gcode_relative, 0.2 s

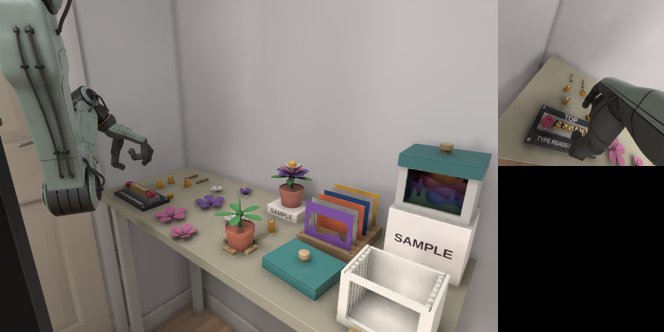R 120 444 115, -1 1 -100, 91 41 0, 35, tips 19 19 136, 21 93 136, 8 52 87, -13 49 77. Base. Camera 347 -583 419, 16 94 -30, 98 -17 -1

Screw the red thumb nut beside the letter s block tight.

G91 G1 X8.8 Y-11.9 Z9.3 A0.0 B0.0 C0.0 S37.6
M100 (thumb) -1.4 1.2 -0.8
M100 (index) -1.1 2.1 1.0
M100 (middle) -0.1 0.5 1.3
M100 (ring) -0.1 -0.6 1.2
